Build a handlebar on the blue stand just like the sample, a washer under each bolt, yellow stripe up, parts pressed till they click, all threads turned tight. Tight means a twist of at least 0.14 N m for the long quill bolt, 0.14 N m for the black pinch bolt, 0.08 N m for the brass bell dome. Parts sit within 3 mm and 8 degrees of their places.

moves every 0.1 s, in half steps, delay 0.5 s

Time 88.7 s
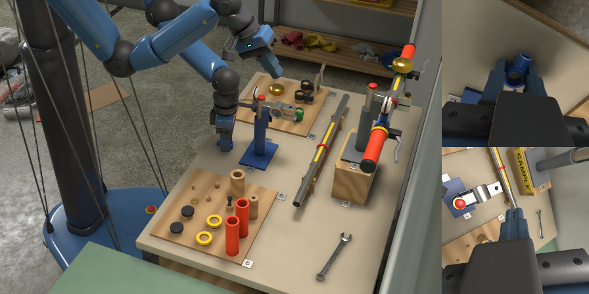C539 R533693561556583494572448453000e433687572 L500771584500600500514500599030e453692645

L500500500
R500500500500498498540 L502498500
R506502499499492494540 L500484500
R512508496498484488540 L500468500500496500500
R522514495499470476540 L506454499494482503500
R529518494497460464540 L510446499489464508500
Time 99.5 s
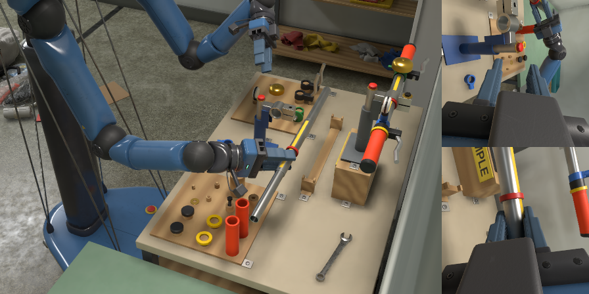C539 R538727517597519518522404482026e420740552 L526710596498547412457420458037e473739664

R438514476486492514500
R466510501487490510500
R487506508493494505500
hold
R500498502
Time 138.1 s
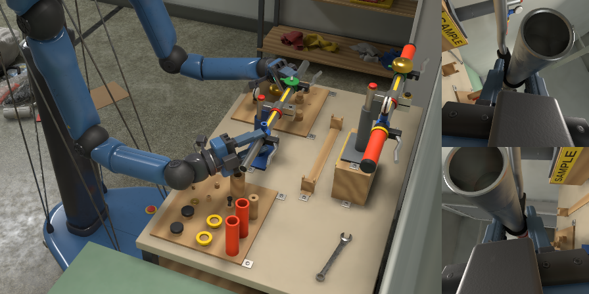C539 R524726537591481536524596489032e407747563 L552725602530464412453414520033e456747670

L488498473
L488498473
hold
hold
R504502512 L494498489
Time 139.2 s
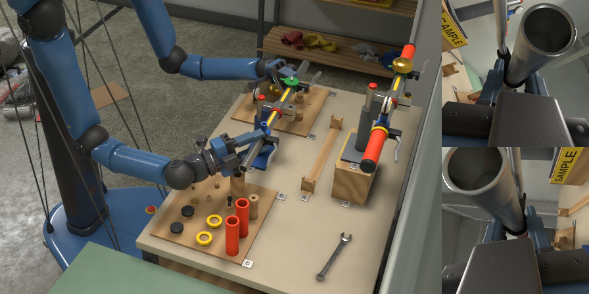C539 R524726537591481536524596490032e406747563 L551726602530464412453414519033e455747670

hold
hold
R497500496
hold
R496500499 L499502506
R487502496 L496504513
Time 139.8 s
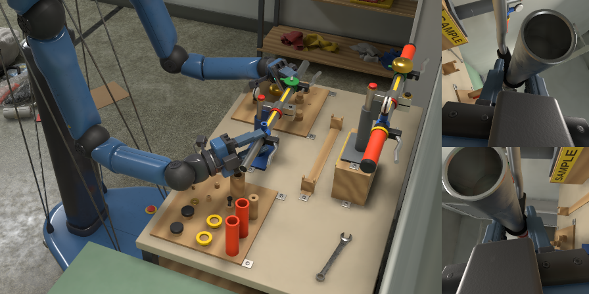C539 R525726537591481537524596490032e407747562 L551725602528464411453414520039e456747670

R472504490 L491510525500500500513
R457506482 L487516538
R448502477498500498500 L477516538500502498500
R446492475494500497500 L465514525503504495500
R448468475481502493500 L451508499509510493500
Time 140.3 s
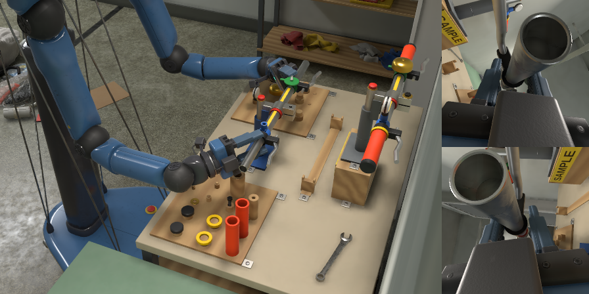C539 R523726536591481538524596489038e407747562 L551726603528464411453414520040e457746670

R452438474462504485500 L437500466512514488500
R455436464449510485500 L425496442516518486500
R454462444442518490500 L417494427520520483500
R453496428441524498500 L412494417520522481500
R454522416444526506500 L411496416519522479500
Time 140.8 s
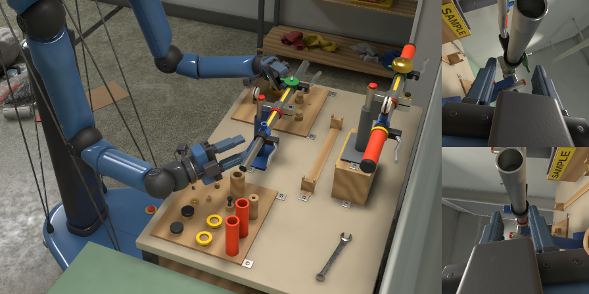C539 R511726531590482538526595485038e401748563 L545730611525466409452414519053e451748673

R455538409447526511500 L415502415519520477500
R455546411452524515500 L421506412521520477500
R461540427462520513500 L428512407523518475500
R475528449475514510500 L438518404522514471500
R486516472487508506500 L448524400522514467500
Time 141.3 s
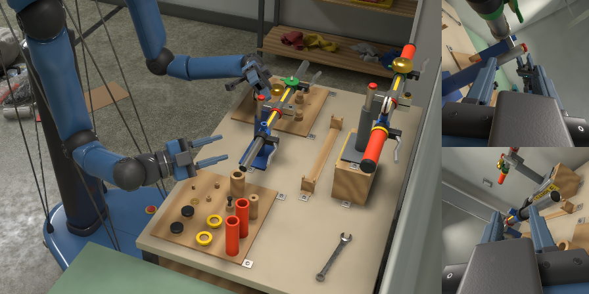C539 R497717516595494531525573436038e399748560 L523728592503479402442420515053e445749672

L455528397523512464500
L465532396525512462500
L473534395525512462500
L481534394525512462500
L487536393527512460500
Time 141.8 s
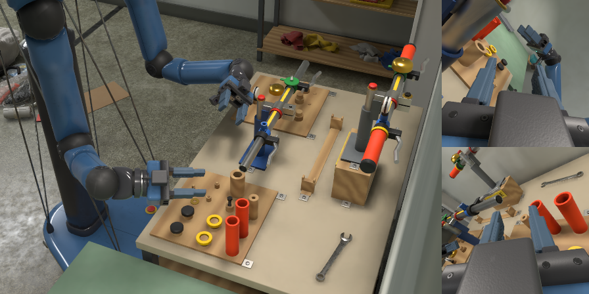C539 R488726498598512513506548412038e397748557 L504731569486498401427432511053e444749667

L493540396529512460500
L498542397531512461500
L501546405535510463500
L502552417537508464500
L503546437534506471500
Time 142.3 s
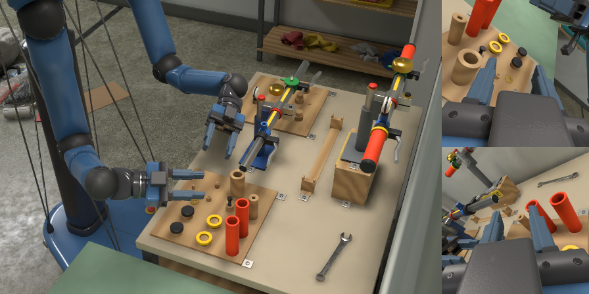C539 R487727496598514511504546411038e396748557 L493741538478530407408463510053e453744652

L505532461524504481500
L503518481512500488500
L501506496505500495500
L500500500502500500500
hold
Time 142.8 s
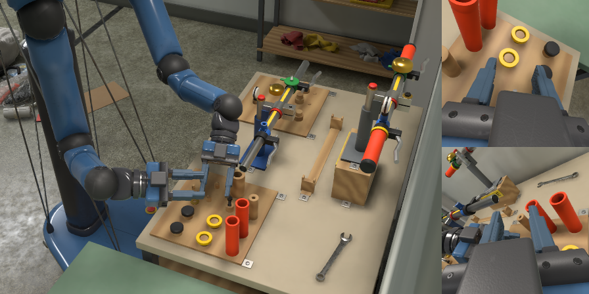C539 R487727496598514511504546411038e396748557 L492753514484560422401491513053e460730627

hold
hold
L499508492
L499518482
L498526474
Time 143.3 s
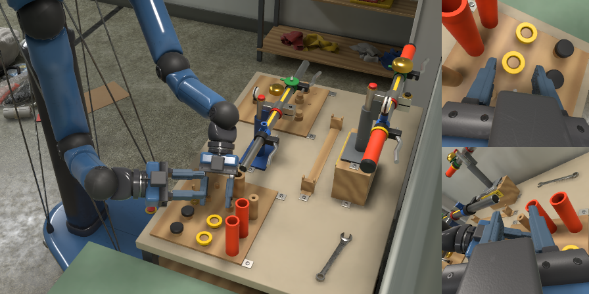C539 R487727497598513511504546411038e396748557 L493758508489570430401500514053e461724619

L496528470500498498500
L497522476
L498512486500500500500
hold
hold
L500500502500500500460
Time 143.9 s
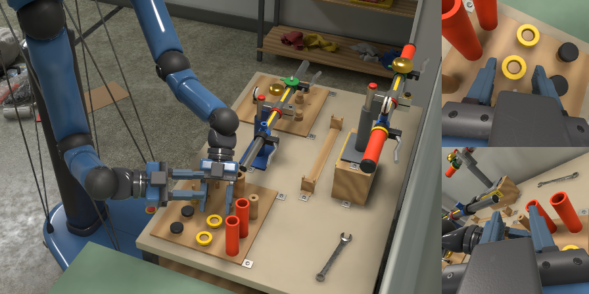C539 R487727497598513511504546411038e396748557 L493761505489570430401499514053e461721617

L500500500500500500460
L500500500500500500460
hold
L500498500500500500460
L500498500500500500462
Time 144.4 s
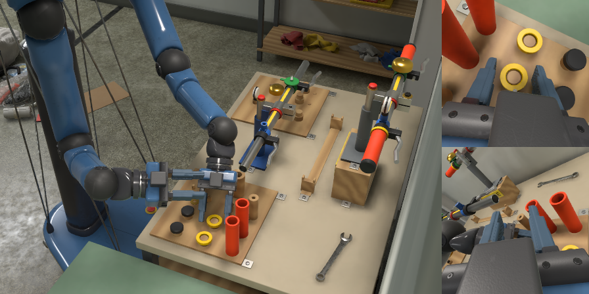C539 R487727496598513511504546411038e396748557 L492765501490570430401500514053e461718614

hold
hold
hold
hold
R497516496491500507514 L498486502
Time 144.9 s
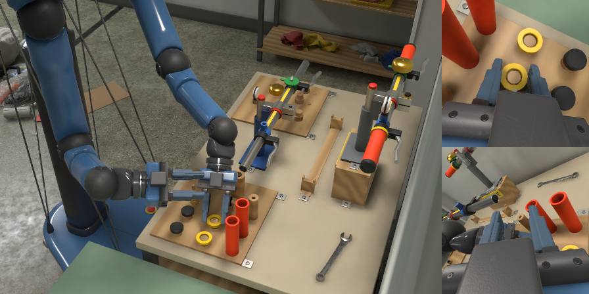C539 R487727496598513511504546411038e396748557 L492765501490570430401500514038e461718613

R495536491480498515500 L499470508498502500500
R488564484467494525500 L498450531492504503500
R483590476456488534500 L500436555489508506500
R478602475453484539500 L508428572485508508500
R479596477455482539500 L517420576485508508500
R481572482468484531500 L525420579485508508500
R486546490480488519500 L533420580485506510500
R493522495489494510500 L540422581487504510500
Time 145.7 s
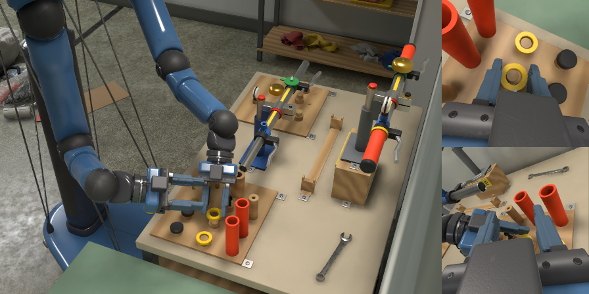C539 R486735494596526510501533406052e397748556 L492758504489569428401499515038e461721617

L546426582487502510500
L552430584485500510500
L554434583486500512500
L558442585486498514500
R500500500 L563448588486496514500
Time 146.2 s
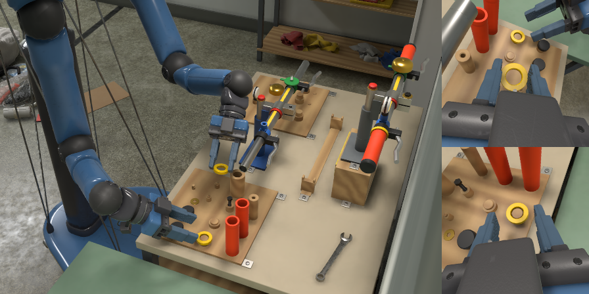C539 R481758489582556510511501401052e399746552 L498737525479557420403495522038e464731631

L563454590486494516500
L563458590484494518500
L565466592484492518500
L566474594485490520500
L566482596485490524500
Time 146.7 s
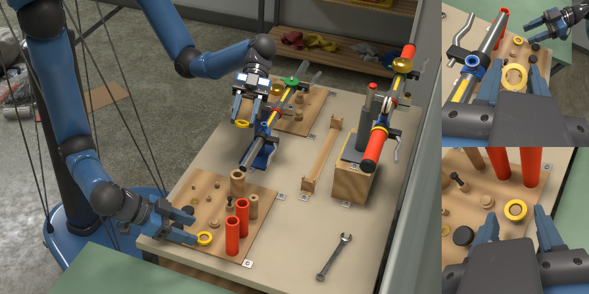C539 R480758489581558509512499401052e399746552 L512719548474544414403487523038e473732642

L566490596485490524500
L566494596486488526500
L566498598484486529500
L564502598482486529500
L564508596482484531500
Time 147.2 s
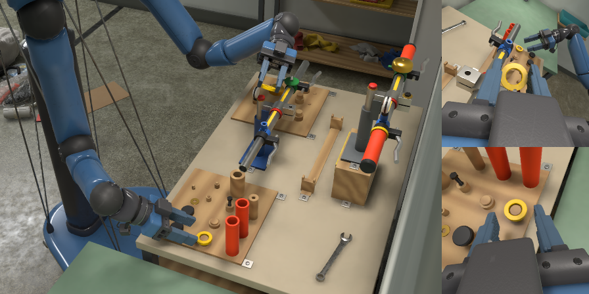C539 R480758489581558509512499401052e399746552 L528709571474528408405475519038e481732655

L562514596480484533500
L560518597479484535500
L555528591475486540500
L546540584474488544500
L527554563472496548500
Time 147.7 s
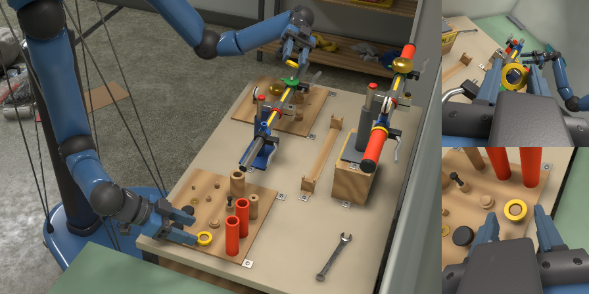C539 R480758489581558509512499401052e399746552 L549707601481506402414451513038e485731668

L508560539472502548500
L496550517479504537500
L494532503487504524500
L495514497493504511500
L498504498
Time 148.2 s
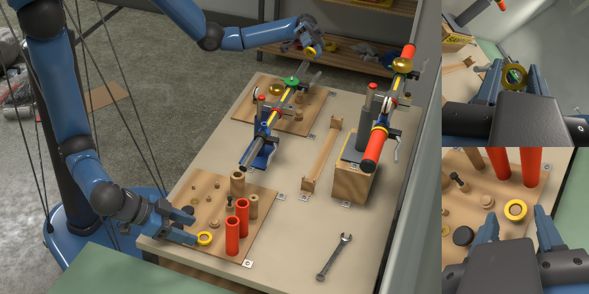C539 R480758489581558509512499401052e399746552 L564713624496483402432428515038e487730679

hold
hold
R510506503
R523516505502500498500
R531522506
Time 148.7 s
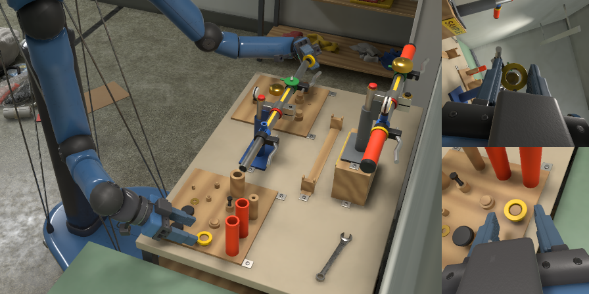C539 R480758489581558509512499401052e399746552 L566725632503464407461414532038e485732680

R533524505
R527518504
R514510502
hold
R500500500
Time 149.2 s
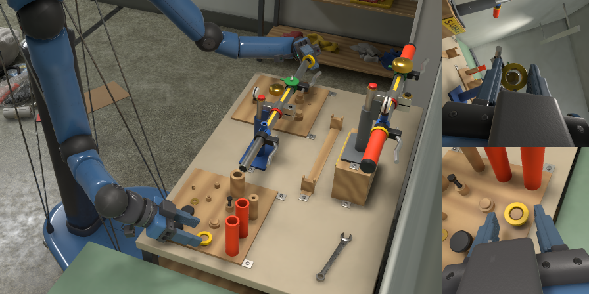C539 R484761489582557510512500401052e399746552 L566725632503464407460414532038e485731680

R500500500500500500460
R500500502500500500460
R500500502500500500460
R500500500500500500460
R500500500500500500490
R500500500500500500490
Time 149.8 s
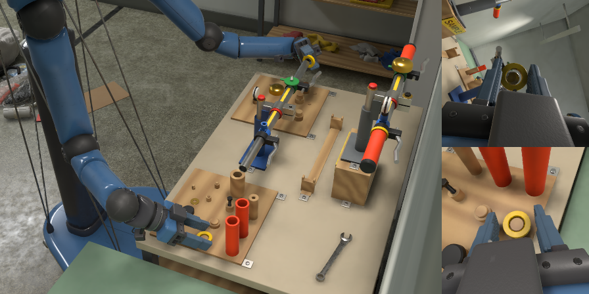C539 R489764490582557510512500401052e401746552 L566725632503464407460414532038e485731680

R500500500500500500490
hold
hold
hold
hold
R500486500502500498500
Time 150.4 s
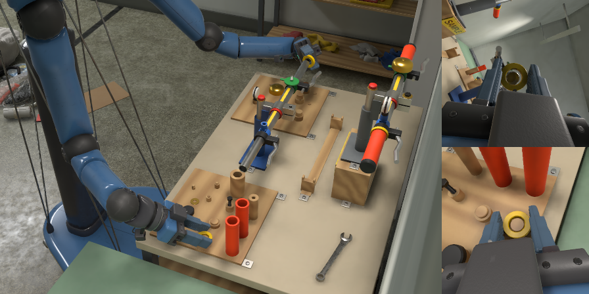C539 R489764490582557510512500401039e401746552 L566725632503464407460414532038e485731680

R504470501505504495500
R513456508520514485500
R525448517537524473500
R527444520548528467500
R527442520552526464500
R523444521556524464500
R521444521558520466500
R523446523560514467500
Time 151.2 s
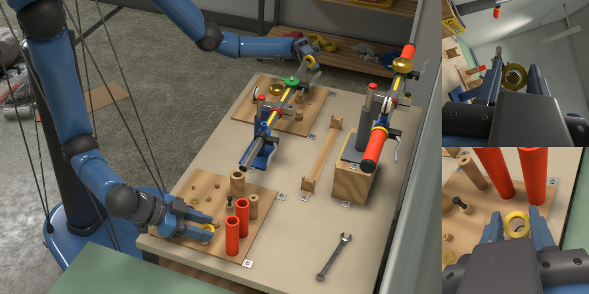C539 R491757491587549509505510401039e401746552 L566725632503464407460414532038e485731680

R523448523560512469500
R525450523562508469500
R528452524562504469500
R529458522561502473500
R529464520555500478500
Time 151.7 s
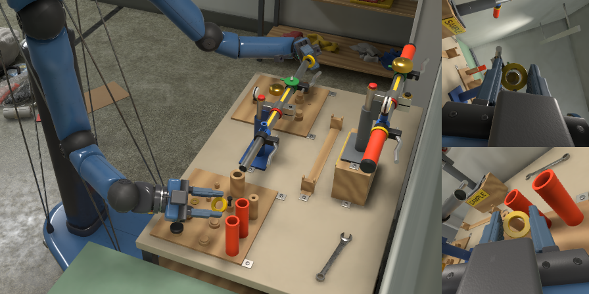C539 R498742497599514504495559420039e397748560 L566725632503464407460414532038e485731680

R520474515542500482500
R511484509527500488500
R505492503
R502496500502500500500
R500498500500500500500
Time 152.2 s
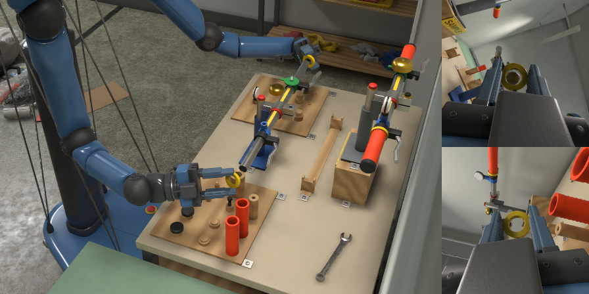C539 R506729503599485498513593467039e397749565 L566725632503464407460414532038e485731680

hold
R500500502
R501500508 L497500492500500502500
R504500514 L496500484
R504500512 L496498484
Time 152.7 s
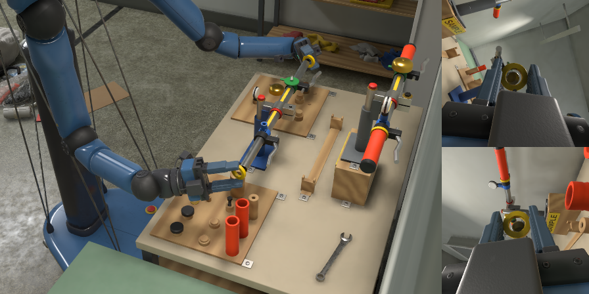C539 R509726505598479495520597483039e397749566 L566725632503464407460414532038e485731680

R503500510 L496498488
R506500503 L494500497
R510500499 L490500503
R510500497500498500500 L490500503500498500500
R508500499500494500500 L492500501500496500500
R506498501500488500500 L494498499500488500500
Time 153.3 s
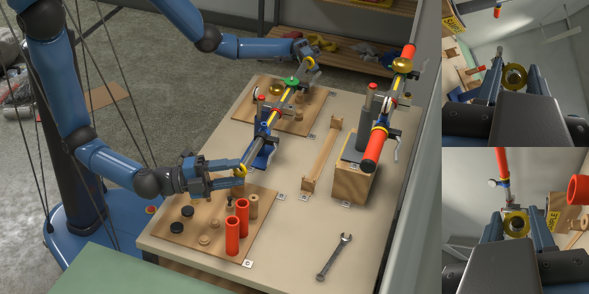C539 R509726507598479495520596483039e397750567 L565725629504464407461413532038e484732679

R505498503500482500500 L495500497500482500500
R503500508500480500500 L497500494500480500500
R501500508500482500500 L499498494500482500500
R501500506500490500500 L499498496498490500500
R501498504500496500500
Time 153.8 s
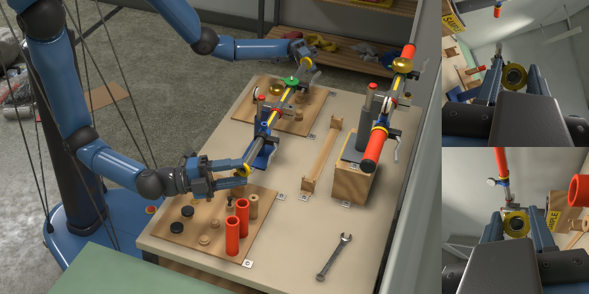C539 R511726507598479496521596484039e398749565 L563725629505465407461413531038e481735679

L500500500
hold
L500500500502498500500
R500500502500496500500 L500500498502496500500
R501500506500492500500 L497500494500492500500
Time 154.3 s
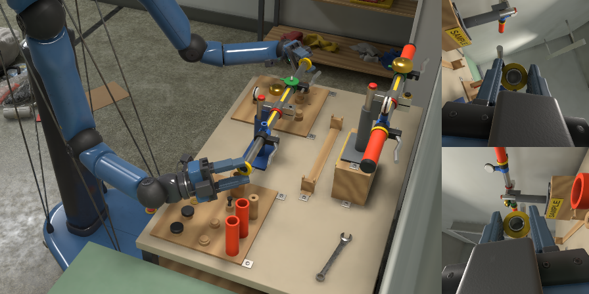C539 R512726509597478512523596487039e402748560 L562725628519464409457413525038e471741678

R504500512500488500500 L496498488500488500500
R507500519500486500500 L493498481500486500500
R511500533500490500500 L487498467
R516498544 L482500456498496500500
R522500555 L478500446
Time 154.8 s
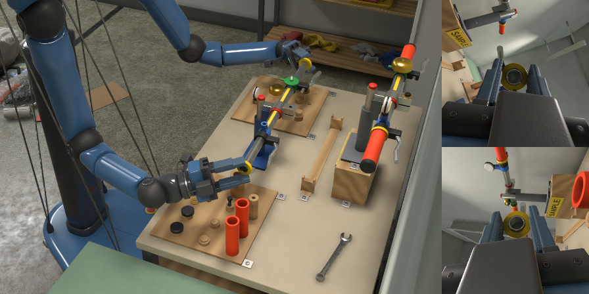C539 R513726509597479513523596487039e402748560 L562726628521465409456413523038e471741678

R522500559 L476498443
R522500559 L476498443
R522498555 L478500446
R519500548 L482500456
R515500538 L485500468
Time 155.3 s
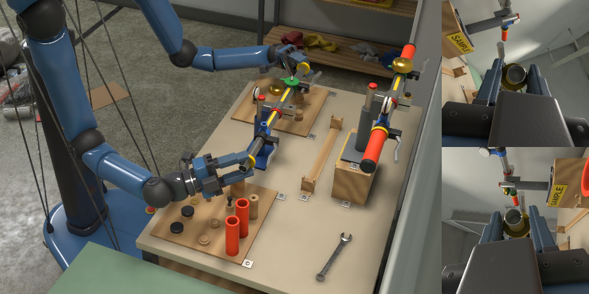C539 R515726515595478522524596490039e403747560 L560725622528465411454413520038e463744675

R512500531 L489500477
R510500525 L494498485
R510500529 L494498485
R510500529 L492498483
R510500529
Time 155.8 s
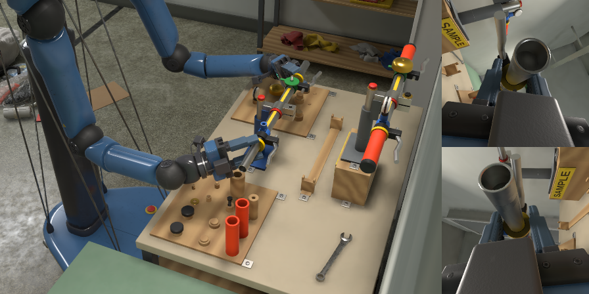C539 R522726532595479522524597490039e402749566 L554725606529464411454413520038e458746671

L494498483
L491498479
R507500523 L490498473
R507500521
hold
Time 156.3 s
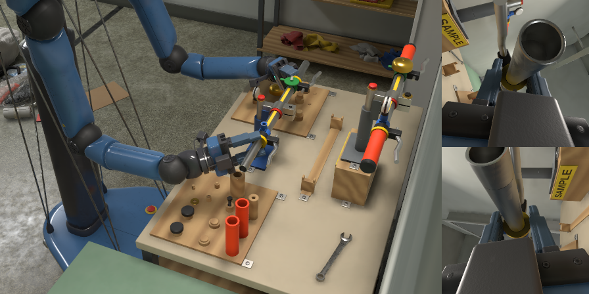C539 R523726534596478519524596490039e401749567 L552726603530464412454413519038e456747671

hold
R503500510 L497498490
R500500500 L500498502
R497500496 L501498504
L503498504
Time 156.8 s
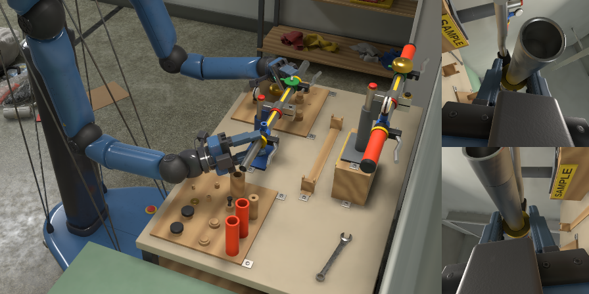C539 R523726535596478519524596489039e401749568 L552726603531464412454413520038e456747671

hold
hold
R497500494500500500510 L501498504500502500510
R497500494500500500507 L501498504500502500507
hold
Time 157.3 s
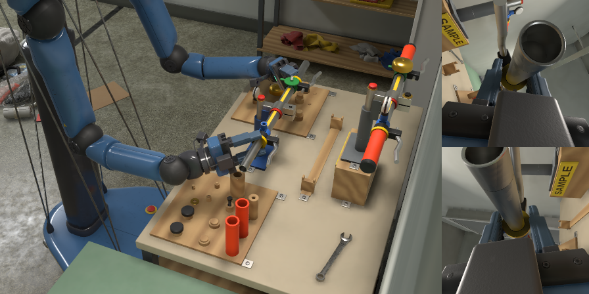C539 R523726535595479522524596490039e402749567 L552726603529464411454413520038e456747671

R497500496
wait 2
R496500499 L499502506
R488502498 L496504513
R473506494 L491508523
R456508490 L485514538
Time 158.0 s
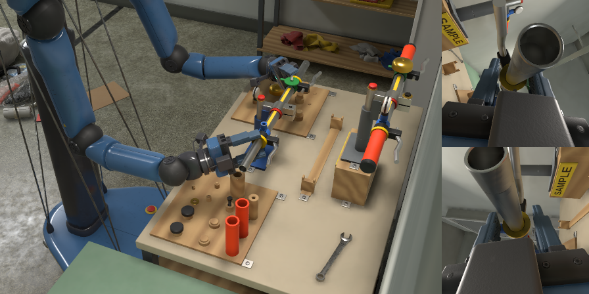C539 R523726534595479522524596490045e402749567 L552725604529465411455413520045e457746671

R450502487500498500500 L477518540502502500500
R451490483502496500500 L467520525506506501500
R462462475504490501500 L457518496514514502500
R477430469505484503500 L442516464521522503500
R487410463505482509500 L431514437527526504500
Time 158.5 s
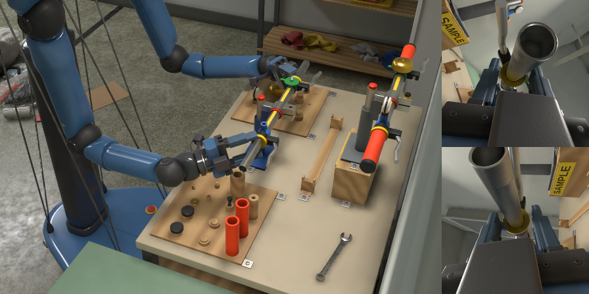C539 R520727533595479522524597490046e400749567 L552727607528465411455413520045e456747672

R486408460506482515500 L422516422533528505500
R482406456505486520500 L418518417535526505500
R481408452503492522500 L416520417537524507500
R480410446501498524500 L420520416539520505500
R479414438498504527500 L428520415539514503500
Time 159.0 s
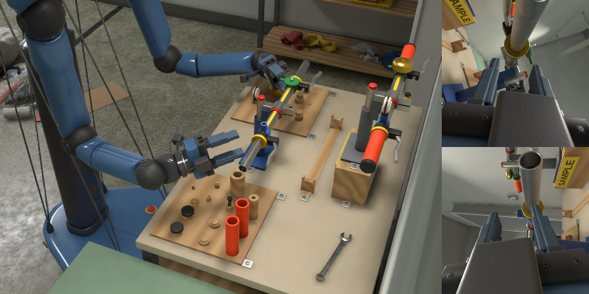C539 R509719528594479528523597494046e398749566 L541731609519474405458411516045e450748674

R479438424489510520500 L437518412538508499500
R481476410475516510500 L451516408537504493500
R487518409465516499500 L466514404537498487500
R495554420460512489500 L480510404532490481500
R498578432457510484500 L489508405527486478500
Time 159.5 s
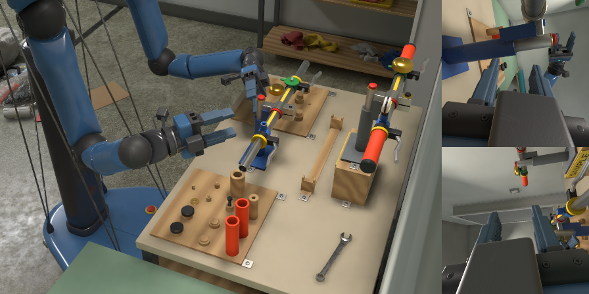C539 R504693515593496537505600499046e410742545 L519737586498508400464407493045e446749670

R498584440455512482500 L497506406525484476500
R496584444453514484500 L503504407522480473500
R496588446452516487500 L505504408520478471500
R497586448452518489500 L506504412518478469500
R495580450454518492500 L506504414518478467500
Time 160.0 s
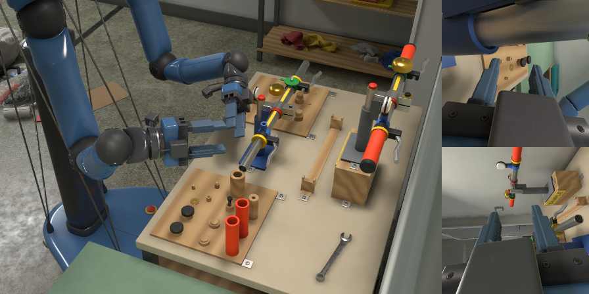C539 R499691492596509525497597474046e412735532 L506741560500542409456418462045e449747660

R494566460461516497500 L507502418517478465500
R496544474474512500500 L505502423517480461500
R498524486486508500500 L502502425516484457500
R499508496 L498500428516488455500
R500500500498500500500 L496498432516494455500
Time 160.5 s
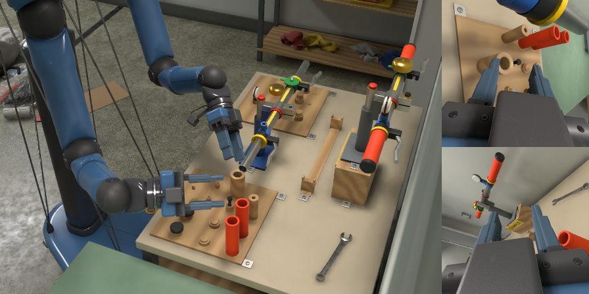C539 R499713477599504511504579439046e406740538 L506743537525555421448439440045e450742643

L495498436516498455500
L495500448515500462500
L495500466511502474500
L498500484506502485500
L499500494
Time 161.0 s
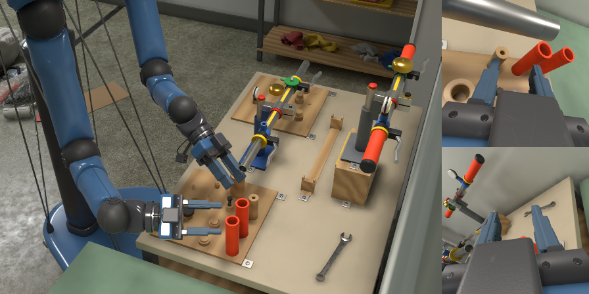C539 R498726469600502499497560420046e404741541 L506743513561549438443473422045e446732623

hold
hold
hold
hold
hold
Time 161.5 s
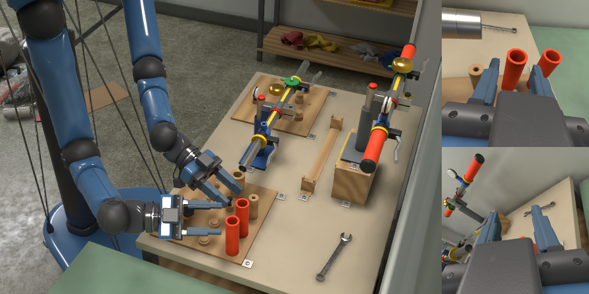C539 R498726469600503499498560420046e404741540 L505742500574535442439499421045e444723612

L500500502
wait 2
L500500500
hold
L502500500
L509504493
L518508485500502500500
L527510478
L531514475
